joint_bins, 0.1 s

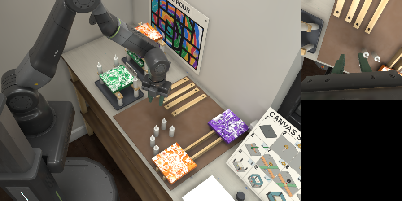R joints 70 46 90 1 44 -48, 164 -483 935, 1 0 -100, -39 -92 -1, 36. Torso joints 538. Base. Camera -627 -461 1919, 63 0 -78, 0 -100 0

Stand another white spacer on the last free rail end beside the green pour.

134 135 123 127 127 113 82 128 128 128 128
